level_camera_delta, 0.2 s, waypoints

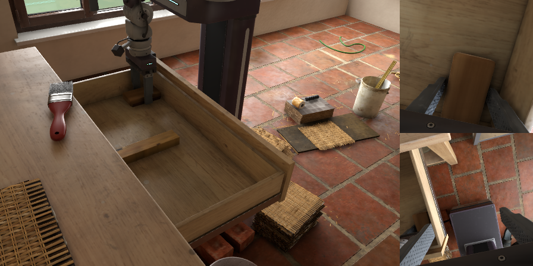R -324 331 1088, 0 100 0, -57 0 82, 110. L -154 582 979, 0 100 0, -57 0 82, 69. Camera 599, 3 60 80, 100 -5 0

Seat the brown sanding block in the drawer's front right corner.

R500500500500500500500 L500484500
